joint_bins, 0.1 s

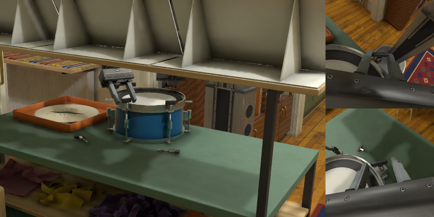R joints 92 18 -122 89 -8 1 -87, 615 27 977, 26 72 -64, 94 -34 0, 52. L joints 90 19 -115 110 -31 27 -131, 330 -10 977, -56 -52 -65, -68 73 1, 35. Torso joints 798. Base. Camera 1733 1101 1386, -75 -61 -27, -64 77 3

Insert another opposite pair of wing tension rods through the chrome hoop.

128 128 128 128 128 128 128 27 128 128 128 128 128 128 128 0 128 128 128 128
